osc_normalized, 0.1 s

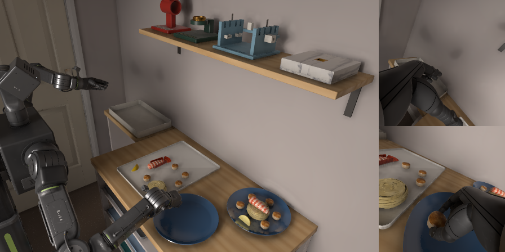R 437 -396 64, 8 37 -92, 100 1 9, 19, tips 13 17 104, 13 59 105, 5 37 56, -8 35 50, -18 34 45. L 467 180 396, 76 -54 -36, -54 -84 11, 81, tips 13 10 103, 18 -89 104, 3 -89 105, -11 -90 102, -24 -88 86. Base. Camera -47 -1069 903, 57 66 -49, 76 -64 3

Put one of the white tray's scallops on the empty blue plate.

[0.000, 0.000, 0.000, 0.000, 0.000, 0.000, 0.91, 0.000, 0.000, 0.000, 0.000, 0.000, 0.000, 0.000, 0.000, 0.000, 0.000, 0.000, 0.000, 0.000, 0.000, 0.000, 0.000, 0.000, 0.000, 0.000, 0.000, 0.000, -1.00, 0.000, 0.000, 0.000, 0.000, 0.000, 0.000, 0.000, 0.000, 0.000, 0.000, 0.000, 0.000, 0.000, 0.000, 0.000, 0.000, 0.000, 0.000]
